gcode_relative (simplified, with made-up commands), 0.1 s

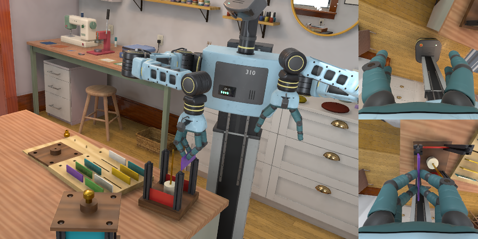R 494 -80 199, 0 0 -100, -17 -99 0, 0, tips 19 -6 130, 19 8 131, -19 7 130, -19 -7 130. L 370 170 277, 0 0 -100, 0 -100 0, 112, tips 19 66 131, 19 -66 131, -19 -66 131, -19 66 131. Base. Camera 1513 147 712, -90 -24 -36, -28 96 8

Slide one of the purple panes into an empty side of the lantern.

T1 G91 G1 X0.0 Y0.2 Z-6.5
